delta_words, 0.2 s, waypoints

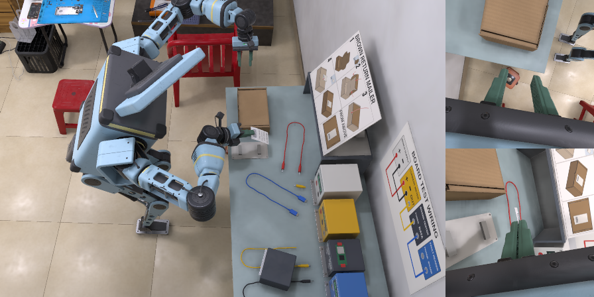R 113 1537 957, 83 43 35, 46 -89 0, 0. L 98 1520 1320, 2 94 -34, -100 1 -3, 37. Base. Camera 1679, 0 87 50, 100 0 0

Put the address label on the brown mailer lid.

R left 3 down 6 away 52 tipright 1 open 1 L right 22 down 10 near 33 tipaway 0 close 7 B500500500
